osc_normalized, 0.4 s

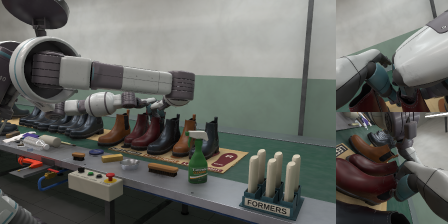R 852 37 904, 39 22 -89, -2 97 23, 0, tips 17 50 151, 26 68 154, 6 72 153. L 912 118 924, 58 -11 -81, -80 -27 -53, 119, tips 23 12 152, 30 -130 154, 6 -131 154. Base. Camera -403 -1236 1253, 71 68 -16, 69 -72 1

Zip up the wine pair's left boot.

[-0.001, -0.001, 0.045, 0.000, 0.000, 0.000, 0.96, -0.075, -0.150, 0.056, -0.023, 0.123, 0.053, 0.000, 0.038, 0.013, -0.144, 0.083, 0.021, 0.000, 0.000, 0.000, -1.00, -0.016, 0.022, -0.003, 0.000, 0.000, 0.000, 0.000, 0.000, 0.000, 0.000, 0.000, 0.000]
